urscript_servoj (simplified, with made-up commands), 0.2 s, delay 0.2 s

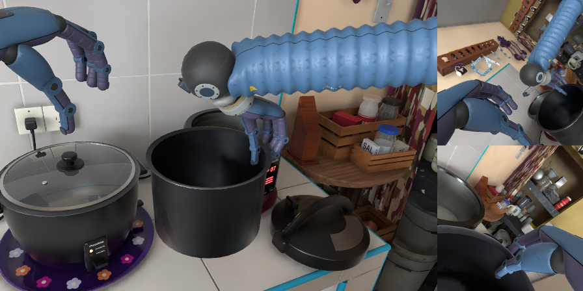R joints 156 11 -117 98 -68 111 -48, 609 -7 1226, 6 -18 -98, 36 -91 19, 0, tips 15 35 145, 22 50 143, 5 46 141, -11 43 137. L joints 126 73 -53 122 106 -68 27, 466 292 1399, 46 -37 -81, -63 50 -59, 53, tips 15 -8 144, 23 -76 143, 6 -76 142, -10 -76 137. Torso joints 234. Camera 40 225 1565, 85 -22 -47, -21 -97 8
right: servoj([2.7288, 0.1930, -2.0421, 1.7144, -1.1922, 1.9455, -0.8429])
right: rq_move(255)
right: set_thumb([0.015, 0.035, 0.145])
right: set_index([0.022, 0.050, 0.143])
right: set_middle([0.005, 0.046, 0.141])
right: set_ring([-0.011, 0.043, 0.137])
left: servoj([2.1963, 1.2731, -0.9305, 2.1212, 1.8447, -1.1864, 0.4652])
left: rq_move(139)
left: set_thumb([0.015, -0.008, 0.144])
left: set_index([0.023, -0.076, 0.143])
left: set_middle([0.006, -0.076, 0.142])
left: set_ring([-0.010, -0.076, 0.137])
set_torso([0.234])

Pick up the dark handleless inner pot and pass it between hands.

right: servoj([2.7222, 0.2344, -1.9760, 1.6806, -1.3435, 1.8385, -1.1214])
right: set_thumb([0.016, 0.075, 0.134])
right: set_index([0.017, 0.023, 0.127])
right: set_middle([0.005, 0.036, 0.135])
right: set_ring([-0.010, 0.037, 0.135])
left: servoj([2.1946, 1.2745, -0.9312, 2.1227, 1.8446, -1.1849, 0.4650])
left: rq_move(138)
left: set_thumb([0.015, -0.006, 0.144])
left: set_index([0.023, -0.075, 0.143])
left: set_middle([0.006, -0.076, 0.143])
